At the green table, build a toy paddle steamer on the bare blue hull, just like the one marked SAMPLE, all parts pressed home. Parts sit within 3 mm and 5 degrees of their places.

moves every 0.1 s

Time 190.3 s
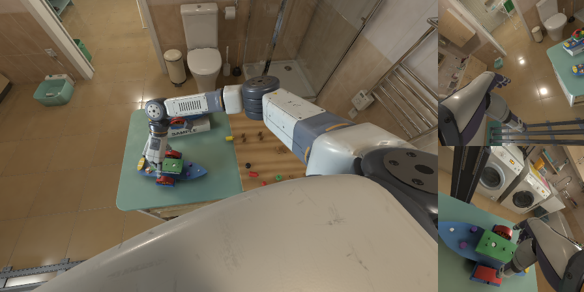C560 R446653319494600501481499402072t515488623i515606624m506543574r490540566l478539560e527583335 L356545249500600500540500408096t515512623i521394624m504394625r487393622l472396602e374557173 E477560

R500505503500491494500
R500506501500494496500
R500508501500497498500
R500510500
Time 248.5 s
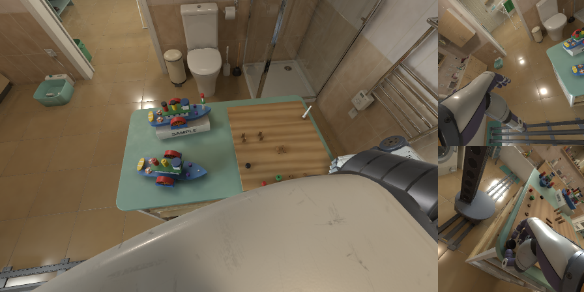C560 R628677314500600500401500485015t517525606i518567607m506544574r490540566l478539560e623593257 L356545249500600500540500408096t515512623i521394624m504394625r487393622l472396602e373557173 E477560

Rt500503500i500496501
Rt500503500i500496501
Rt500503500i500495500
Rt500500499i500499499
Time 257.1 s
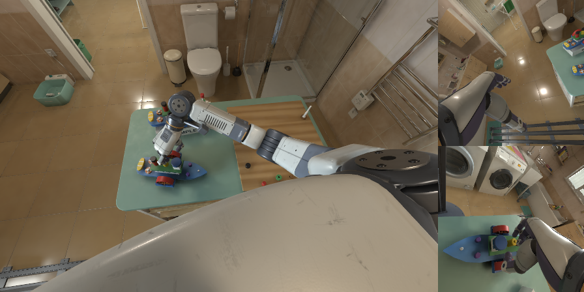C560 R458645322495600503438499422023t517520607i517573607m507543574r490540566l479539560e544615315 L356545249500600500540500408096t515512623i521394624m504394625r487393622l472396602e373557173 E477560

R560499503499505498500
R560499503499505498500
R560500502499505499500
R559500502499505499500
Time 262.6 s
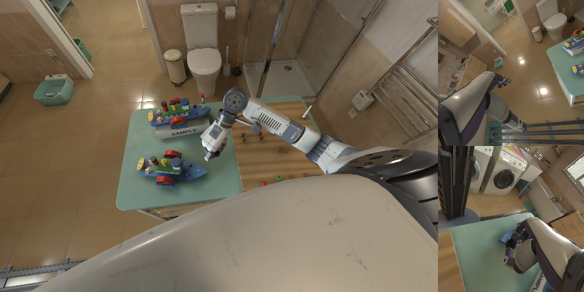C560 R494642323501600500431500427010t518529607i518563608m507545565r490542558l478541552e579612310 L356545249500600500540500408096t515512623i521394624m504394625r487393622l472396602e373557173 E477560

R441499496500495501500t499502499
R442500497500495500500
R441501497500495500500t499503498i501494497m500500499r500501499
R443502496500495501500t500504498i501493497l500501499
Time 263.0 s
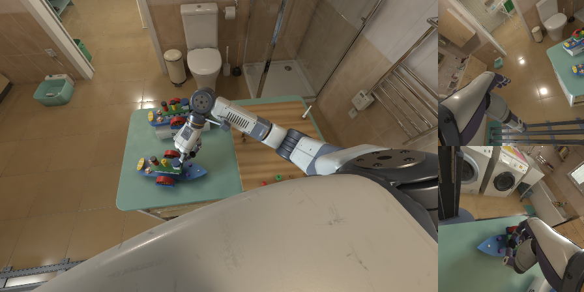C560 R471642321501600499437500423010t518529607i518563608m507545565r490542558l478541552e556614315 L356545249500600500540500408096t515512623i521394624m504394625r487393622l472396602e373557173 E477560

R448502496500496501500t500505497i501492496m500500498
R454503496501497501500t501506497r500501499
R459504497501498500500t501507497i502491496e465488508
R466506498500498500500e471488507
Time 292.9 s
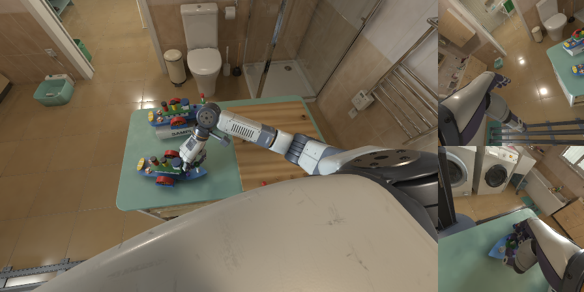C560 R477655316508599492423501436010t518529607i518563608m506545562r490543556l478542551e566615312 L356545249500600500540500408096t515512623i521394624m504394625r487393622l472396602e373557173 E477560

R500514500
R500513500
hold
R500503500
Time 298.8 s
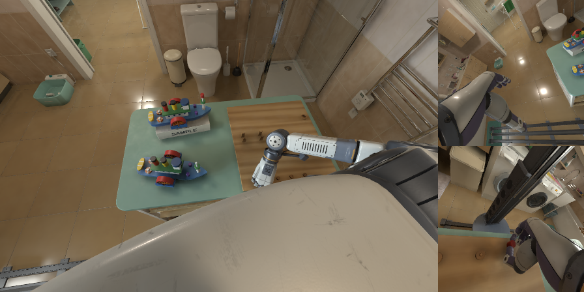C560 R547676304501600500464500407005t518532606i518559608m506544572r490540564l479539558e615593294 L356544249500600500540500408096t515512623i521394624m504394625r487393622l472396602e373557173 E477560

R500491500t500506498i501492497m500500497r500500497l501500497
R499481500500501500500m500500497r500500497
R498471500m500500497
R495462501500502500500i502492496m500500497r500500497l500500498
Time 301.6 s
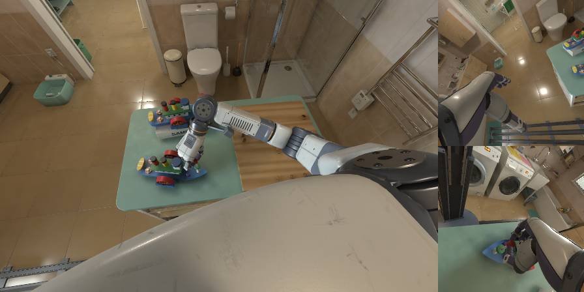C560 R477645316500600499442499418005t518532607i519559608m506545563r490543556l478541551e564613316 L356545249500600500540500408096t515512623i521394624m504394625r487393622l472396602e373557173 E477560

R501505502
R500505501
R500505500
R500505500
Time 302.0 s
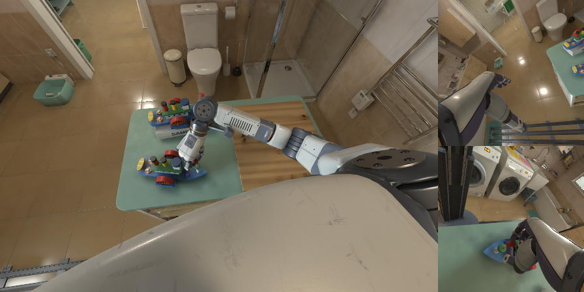C560 R477648316500600498442498418005t518532607i519559608m506545563r490543556l478541551e564613316 L356544249500600500540500408096t515512623i521394624m504394625r487393622l472396602e373557173 E477560

R500505500
R500506500
R500508500
R500508500
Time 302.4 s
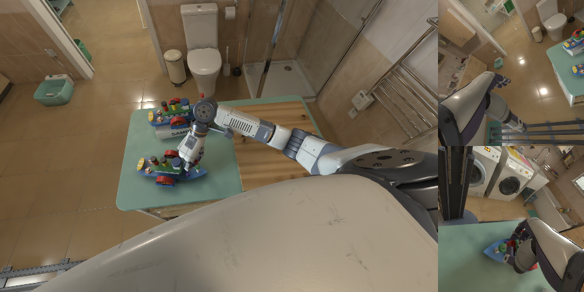C560 R477649316500600498442498418005t518533606i519560608m506545563r490543556l478541551e564613316 L356544249500600500540500408096t515512623i521394624m504394625r487393622l472396602e373557173 E477560

hold
hold
R500502500
R500499500
hold
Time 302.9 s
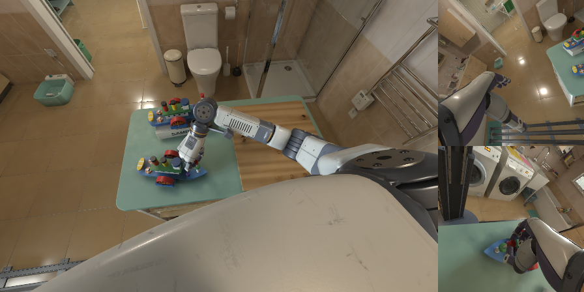C560 R477649316500600498442498418005t518533606i519559608m506545563r490543556l478541551e564613315 L356545249500600500540500408096t515512623i521394624m504394625r487393622l472396602e373557173 E477560

hold
hold
Rt500504499i501493497
R500500500t500501499i500498499
Rt500499500i500501500
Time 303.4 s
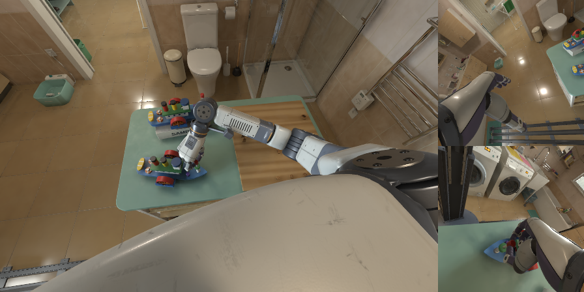C560 R477649316500600498442498418005t518533606i518560608m506545563r490543556l478541551e564613315 L356544249500600500540500408096t515512623i521394624m504394625r487393622l472396602e373557173 E477560

Rt500496501i500503500
Rt500494502i500505500
Rt499493500i499508499m500499505r500498503l500499502
Rt499497499i499505499m500498507r500499503l501498505
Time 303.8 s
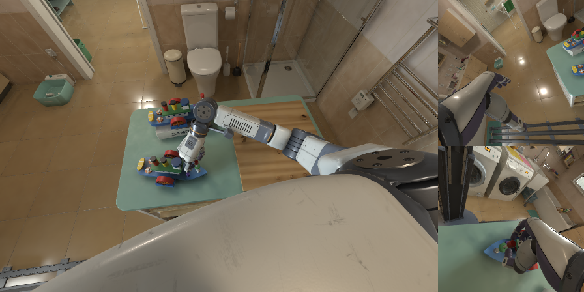C560 R477649316500600498442498418015t518526607i518566608m507544565r490542557l478541552e564613315 L356544249500600500540500408096t515512623i521394624m504394625r487393622l472396602e373557173 E477560

Ri499503500m500499509r500498507l500499504
R500499500m500500506r500499503
R500495500m500501504r500500502l500500502
R500490500t500505500i500495500m500501503r500499504l501499504
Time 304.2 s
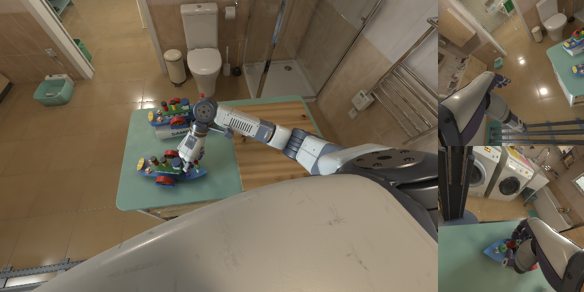C560 R477648316500600498442498418015t517526606i517568608m506543573r490541562l478540556e564613315 L356544249500600500540500408096t515512623i521394624m504394625r487393622l472396602e373557173 E477560

R500486500500498500500
R500485500500495500500i500495500
R499487500501492500500i501495500
R498491499501491500500t500501500i500495500
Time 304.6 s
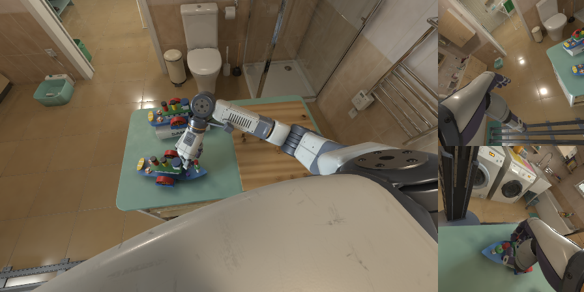C560 R477643316500600499448499415007t517531606i518561608m507544574r490540566l479539559e562611318 L356544249500600500540500408096t515512623i521394624m504394625r487393622l472396602e373557173 E477560

R499498499501491499500t500502500i500495500
R499502500501493499500t500503500i500495500
R499505500501495500500t501504500i501495500
R499506500500497500500i501495500
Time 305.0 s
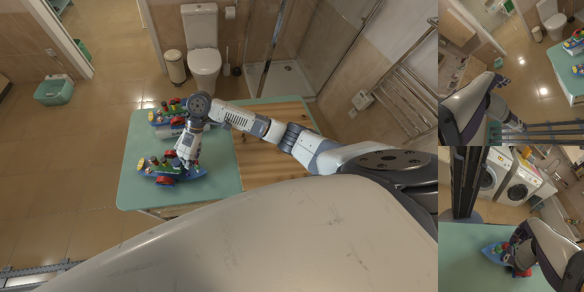C560 R476643316500600500456500410000t518534606i519555608m507544574r490540566l479539559e560611319 L356545249500600500540500408096t515512623i521394624m504394625r487393622l472396602e373557173 E477560

R500507500500498500500t500503500i501495500
R500508500t499503500
R500510500t500503500
R500512500t500503500
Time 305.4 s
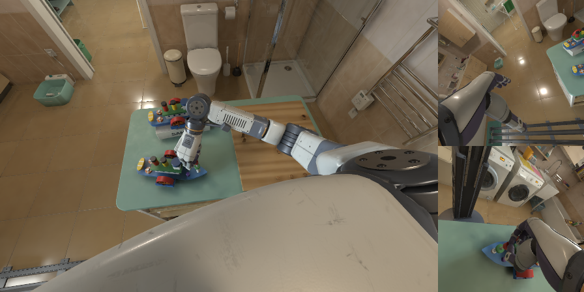C560 R476646316500600500457500410000t517537606i520551607m507544574r490540566l479539559e559611319 L356544249500600500540500408096t515512623i521394624m504394625r487393622l472396602e373557173 E477560

R501514500t500504500
R501516500
R501513501t500503501
R501514500
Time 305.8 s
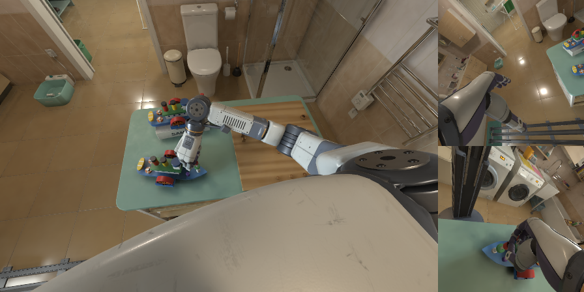C560 R476647316500600500457500410000t517540605i520551606m507544574r490540566l479539559e559612319 L356545249500600500540500408096t515512623i521394624m504394625r487393622l472396602e373557173 E477560

hold
R502512501
R502508501t501499501i500500501m500500499
R502502501t501502500i500498500m500500497r500501498l500501498
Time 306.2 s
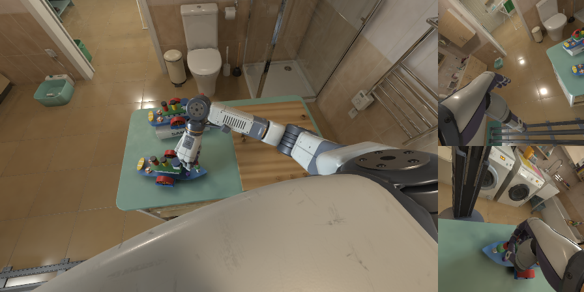C560 R476647316500600500457500410000t517540605i520551606m507544574r490540566l479539559e559611319 L356545249500600500540500408096t515512623i521394624m504394625r487393622l472396602e373557173 E477560

R501495500t501504499i500496499r500500497l501500497
R501489500m500500497
R500489500t501505498i501495498m500500497r500500497l501501497
Rm500500497r500500497l501500497
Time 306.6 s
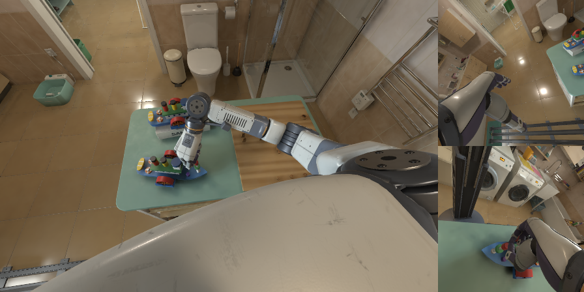C560 R476644316501600500457500410000t517540606i520550607m507544570r490540562l479540556e559611319 L356544249500600500540500408096t515512623i521394624m504394625r487393622l472396602e373557173 E477560

Rt501506497m500500497
Rm500500497r500500497l500500498
Ri500495497m500500497l500500498
R499497500m500500497r500501497
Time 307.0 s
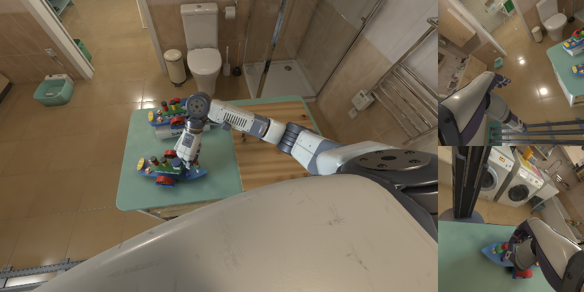C560 R476644316501600500457500410000t517540606i519550607m507544566r490540559l479540553e559611319 L356544249500600500540500408096t515512623i521394624m504394625r487393622l472396602e373557173 E477560

R498493500t501504498i500497498m500500497r500501497l500501498
R491489501500498500500t500501500i500499500m500501498r500501499l500501499
R481489502500496500500m500500501r499501501l500501500
R471492503500494500500i500500499l500500502
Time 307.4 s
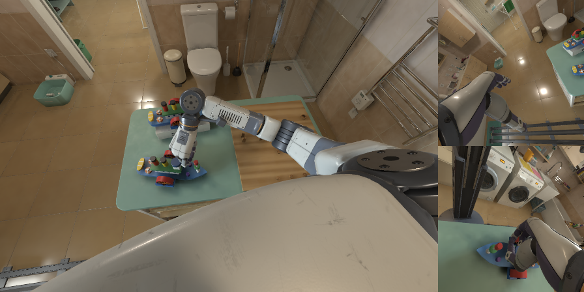C560 R471640316501600500460500408000t517539606i519551608m507545565r490541558l479540552e555610321 L356544249500600500540500408096t515512623i521394624m504394625r487393622l472396602e373557173 E477560

R462497504500493500500t501501499m500499503r500500502
R461504504500492500500i501499499r500500502l500500502
R466512503500493500500
R476518502500494501500m500500501r500500501e475493502
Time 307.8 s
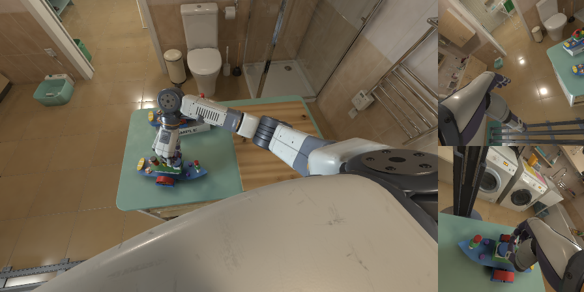C560 R458643317501600499469500405000t517539606i520551607m507544567r490541560l478540554e540607322 L356545249500600500540500408096t515512623i521394624m504394625r487393622l472396602e374557173 E477560

R486520501501496501500t500502499e487494503
R494519501501497501500
R498515500
R499511500500499500500i500498499
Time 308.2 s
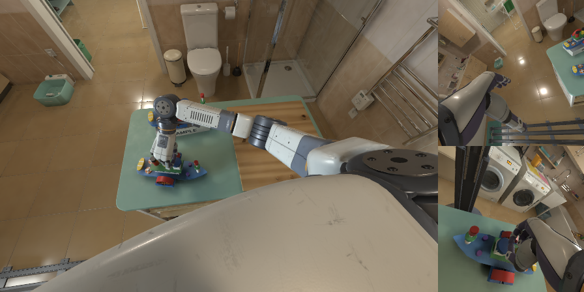C560 R455649318500600500472500404000t517540606i520551607m507544568r490541560l478540554e536606323 L356545249500600500540500408096t515512623i521394624m504394625r487393622l472396602e373557173 E477560

R499509500
R500510500
R500511500
R501512500
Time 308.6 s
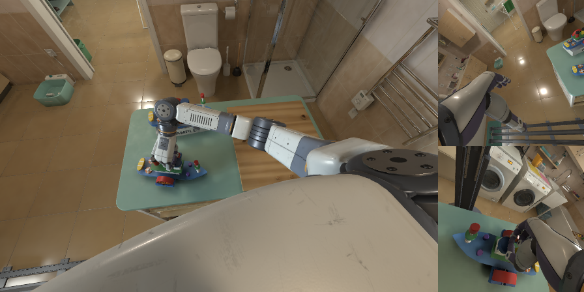C560 R455652318500600500473500404000t517540605i520551606m507544568r490541560l478540554e535607322 L356545249500600500540500408096t515512623i521394624m504394625r487393622l472396602e373557173 E477560

R501514500t501503499i500497500m500500501r500500501l501500501
R501515501500500500500t501506499i500495499m500500499r500500499l501500500
R500514501t501506499i500495499m500501498r500501498l500501498
R500515501m500500497
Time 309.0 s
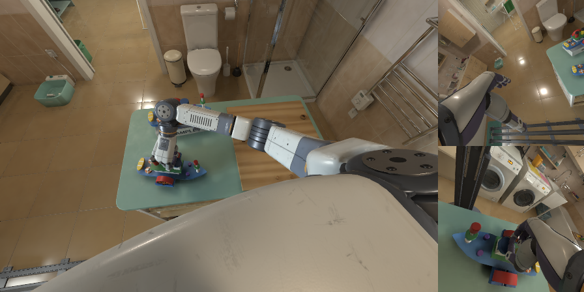C560 R454653318499600500473500404000t517539604i520550605m507544567r490541560l479541554e534607322 L355544249500600500540500408096t515512623i521394624m504394625r487393622l472396602e373557174 E477560

R500515502m500500497r500501497
R500512502m500500497l500500498
R502506502r500501498
R502499501m500501499
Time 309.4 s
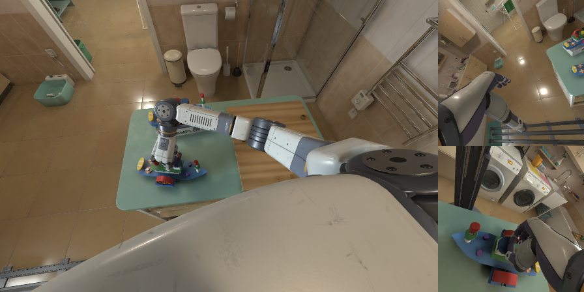C560 R454653318500600500473500404000t517539605i520550606m507544563r490542557l478541551e535607322 L356545249500600500540500408096t515512623i521394624m504394625r487393622l472396602e373557173 E477560

R501492501
R501489501
Rt501506497l500501500
hold
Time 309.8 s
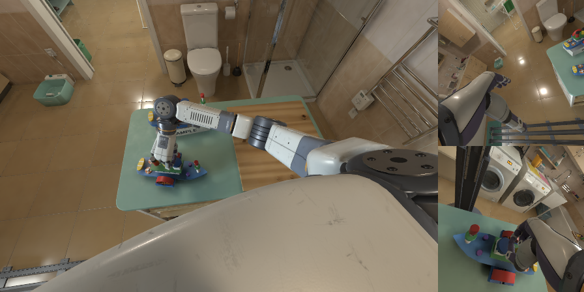C560 R455650318500600500473500404000t517540606i519550607m507545563r490543556l478542551e536606322 L356544249500600500540500408096t515512623i521394624m504394625r487393622l472396602e373557173 E477560

R500499499
Rl501500500
R499499500
R499495501
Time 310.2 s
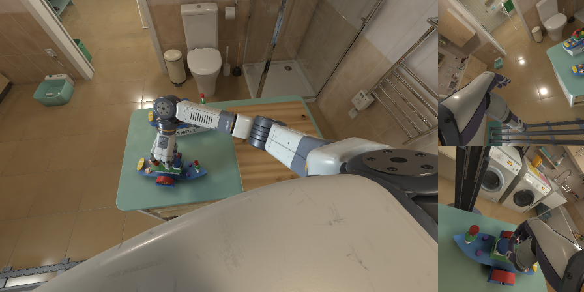C560 R455650318500600500473500404000t517540606i519550607m507545563r490543556l478542551e536606322 L356545249500600500540500408096t515512623i521394624m504394625r487393622l472396602e373557173 E477560

R497490500t501502499i500499499m500500499r499500499
R490486501t501501499m500500501r500499501l500499501
R482486502m500499503r500499502l500499502
R473489503m500499504r500499503l501499503
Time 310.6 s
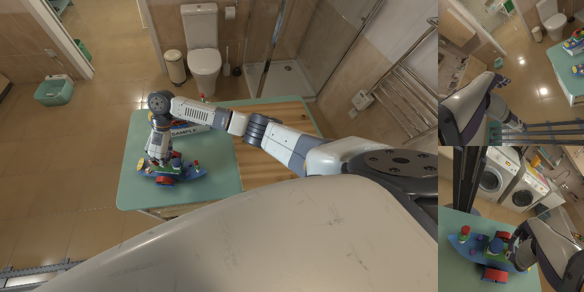C560 R450645318500600500473500404000t517539606i519551607m507544565r490542558l478541552e532604323 L356544249500600500540500408096t515512623i521394624m504394625r487393622l472396602e373557173 E477560

R466494504r500499503
R465499504i501499499m499500502
R468503503
R475507502m500500501e475487498
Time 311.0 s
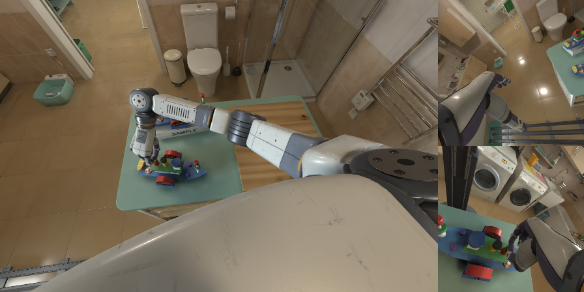C560 R439644319501600499473500404000t517539606i520551607m506544567r490541560l479541554e519600322 L356545249500600500540500408096t515512623i521394624m504394625r487393622l472396602e374557173 E477560

R482509502m500500501l500499501e482486502
R490509502e490489503
R495509501e496494502
R498509500e499497502
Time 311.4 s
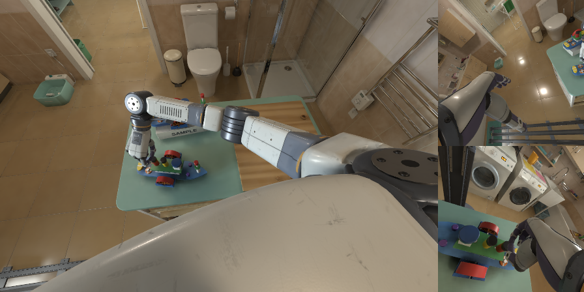C560 R434648320500600500473500404000t517539606i520551607m506544568r490541560l478540555e514596322 L356545249500600500540500408096t515512623i521394624m504394625r487393622l472396602e373557173 E477560

R500509500e500498502
R500510500e500498501
R500511500e499498501
R501513500t501503499i500498500e499499501
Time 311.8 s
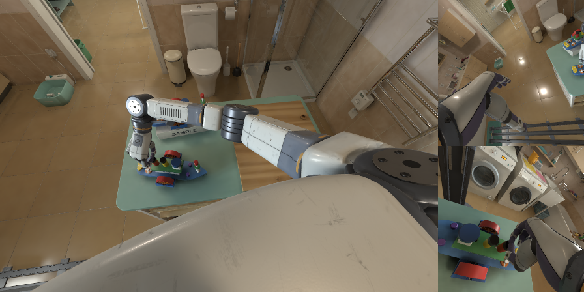C560 R433651320500600500473500404000t517540605i520551606m506544568r490541560l478540555e513594323 L356545249500600500540500408096t515512623i521394624m504394625r487393622l472396602e373557173 E477560

R501514501t501505498i500495498m500500499l500501499
R502514501t501506498i500495498m500500497r500501498l500501498e500500501
R502514502r500501497e500500501
R501514502i501495499m500500497l501501498e500501500
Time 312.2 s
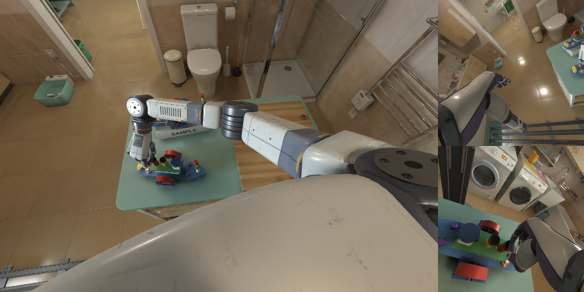C560 R433651320499600500473500404000t517540604i520551605m506544565r490542558l478541553e512593325 L355545249500600500540500408096t515512623i521394624m504394625r487393622l472396602e373557174 E477560

R501513502m500501498r500501498l500501498
R501508502m500501498
R502503502r500501498e503497504
R503496502
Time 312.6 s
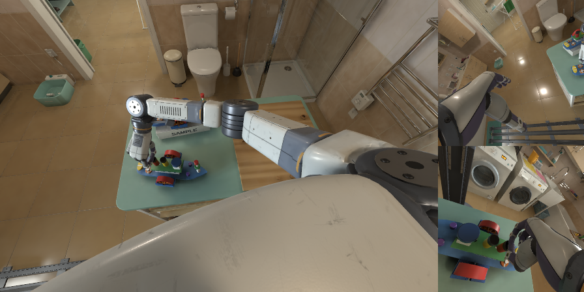C560 R433651320500600500473500404000t517540604i521550605m506545563r490543557l478542551e513592325 L356545249500600500540500408096t515512623i521394624m504394625r487393622l472396602e373557173 E477560

R503491502
R502491501t501506498
hold
hold
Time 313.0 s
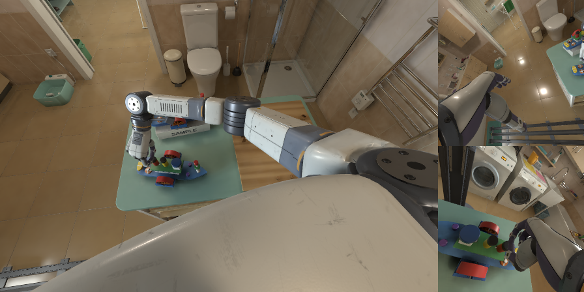C560 R434648320500600500473500404000t517541606i521550607m506545563r490543556l478542551e514590326 L356544249500600500540500408096t515512623i521394624m504394625r487393622l472396602e373557173 E477560

hold
hold
R502496500
R505492499
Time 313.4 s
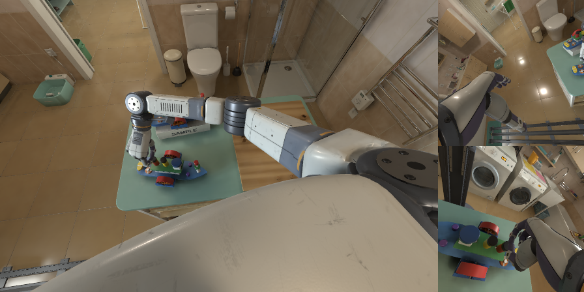C560 R434647320500600500473500404000t517541606i521550607m506545563r490543556l478542551e515590327 L356544249500600500540500408096t515512623i521394624m504394625r487393622l472396602e373557173 E477560

R513491498t501501500i499499500m500500499l500500499
R520494498m500499501r500499502l501500501
R523500498t500501499m500499503r500499503l501499502
R520504498i500499499m500499504r500499503l501499503
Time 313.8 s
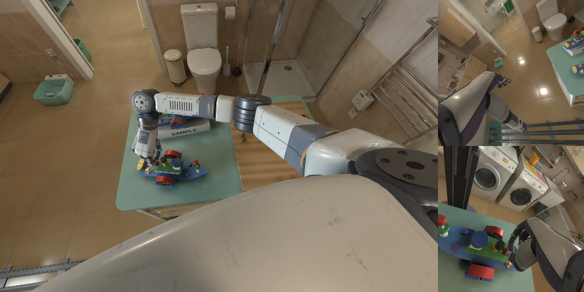C560 R441645319500600500473500404000t517540606i520551608m506544565r490542558l479541552e522591330 L356544249500600500540500408096t515512623i521394624m504394625r487393622l472396602e373557173 E477560

R512508498m500500503r500499503
R506509499t501501499m500500502l500499502
R501509500
R500510500m500500501
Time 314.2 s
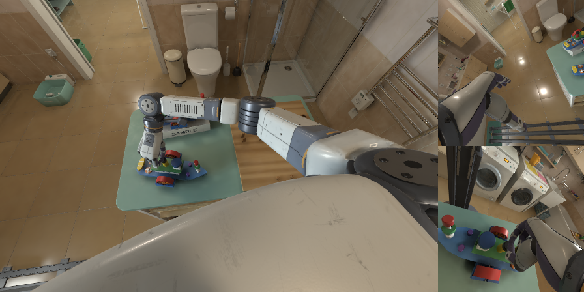C560 R444648319500600500473500404000t517539606i520551607m506544567r490541560l478540555e526593329 L356544249500600500540500408096t515512623i521394624m504394625r487393622l472396602e373557173 E477560

R500510500
R500511500
R501513501t500503499i500498499m500500501
R501515501t501505498i500496498m500500499l501501499
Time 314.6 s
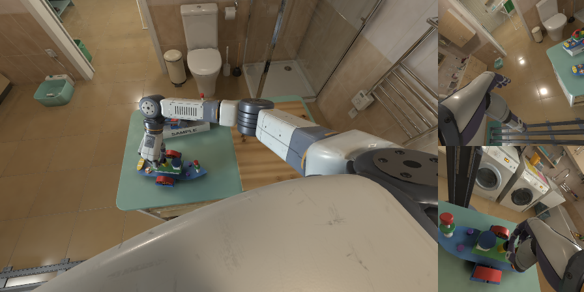C560 R443651319500600500473500404000t517540605i520551606m506544568r490541560l478540555e525594329 L356544249500600500540500408096t515512623i521394624m504394625r487393622l472396602e373557173 E477560

R501515501t501506498i500495498m500500497r499501498l500501498
R501514502
Ri501495500m500500497r500501497l500501498
Rm500501498l500501498
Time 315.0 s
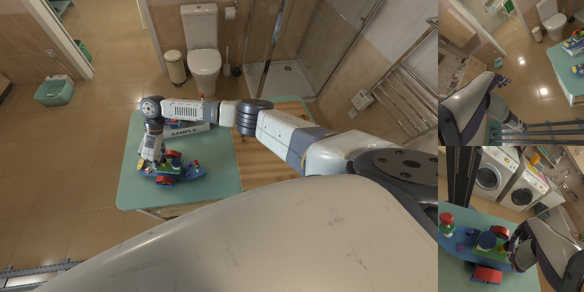C560 R443651319499600500473500404000t517540604i520551605m506544565r490542558l478541553e524595329 L355544249500600500540500408096t515512623i521394624m504394625r487393622l472396602e373557174 E477560

R501508502
R502502502m500501499r500501498
R502496502
R501491502t501506499m500500499
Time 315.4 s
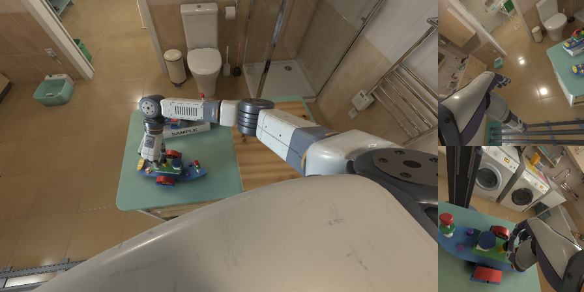C560 R444650319500600500473500404000t517540605i521550606m506545563r490543556l478542551e525595329 L356545249500600500540500408096t515512623i521394624m504394625r487393622l472396602e374557173 E477560

R501490502i500495498
Rt501506497
Rt501506497
hold
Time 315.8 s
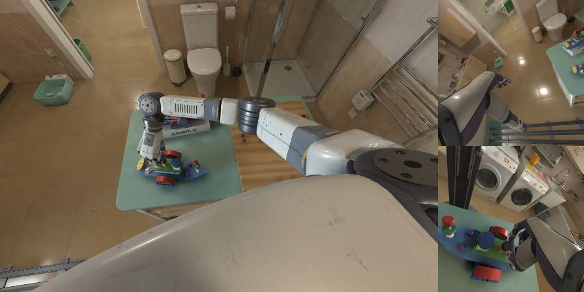C560 R444648319500600500473500404000t517540606i521550607m506545563r490543556l478542551e526594329 L356544249500600500540500408096t515512623i521394624m504394625r487393622l472396602e373557173 E477560

hold
R500495500t501504499i499497498m500500501r500500501e501495503
R501487499t499492505i497509504m500499505r500499502l500500502
R502476499t498475510i496527509m500501507r500498505l501497505
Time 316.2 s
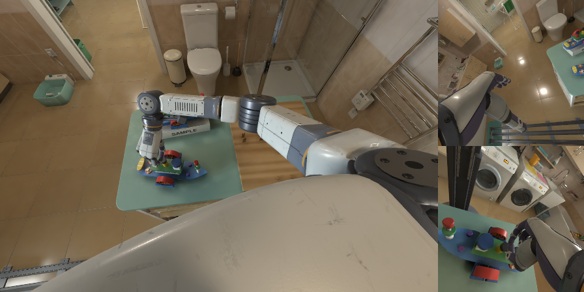C560 R444645319500600500473500404000t516537609i520554609m506544565r490542557l478542552e526592330 L356545249500600500540500408096t515512623i521394624m504394625r487393622l472396602e373557173 E477560

R504467499t497469509i496532508m500499509r500498509l500498504
R510458499t498478504i496525505m500499507r500498507l500499503
R518454497t500489500l500500502
R530455495t500497500r500500502
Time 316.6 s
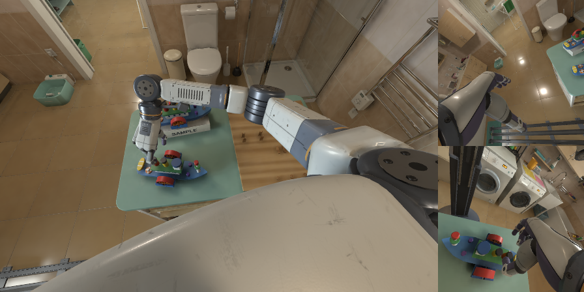C560 R449629318500600500473500404038t514510615i515583617m506543574r490540565l478540556e531588334 L356545249500600500540500408096t515512623i521394624m504394625r487393622l472396602e374557173 E477560

R541461492m500500501l501500502e539488513
R551473490
R557484489t501500500l500500502
R558495489
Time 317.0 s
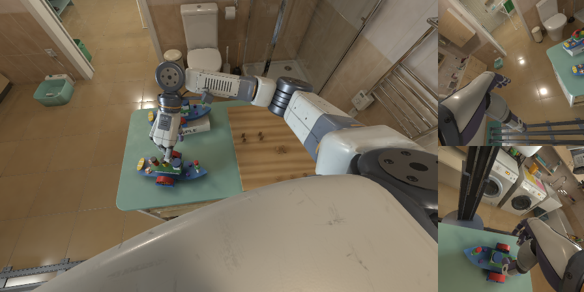C560 R465619315500600501473500404039t514510616i515584617m506544574r490541566l479540558e548585338 L356545249500600500540500408096t515512623i521394624m504394625r487393622l472396602e373557173 E477560

R554500490
R549503490
R541504492
R534507493
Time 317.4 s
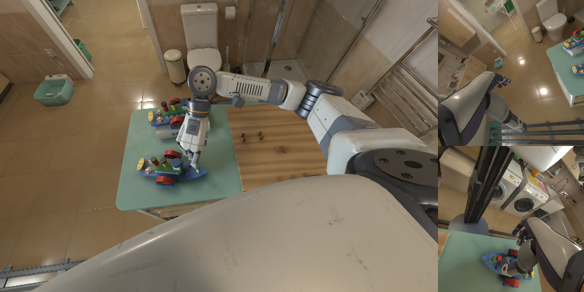C560 R486620311500600500473500404039t515510616i515584617m506544574r490541566l478540559e567586336 L356545249500600500540500408096t515512623i521394624m504394625r487393622l472396602e373557173 E477560

R527508495
R518509497
R510508499
R504506499
